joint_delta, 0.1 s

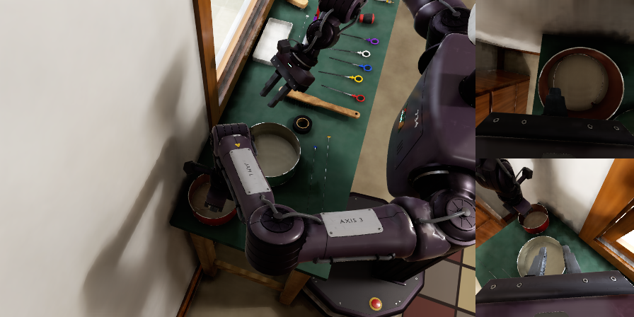R joints 74 64 -66 135 -63 -14 -70, 450 -91 235, 47 48 -74, 71 -70 0, 30. L joints 98 26 -117 91 -74 -7 -26, 526 177 65, 15 23 -96, 1 -97 -23, 0. Torso joints 697. Camera 355 539 1103, 13 -45 -89, -96 -27 -1

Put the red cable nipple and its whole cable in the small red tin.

R499501500500501499499500 L480471484514499432602500
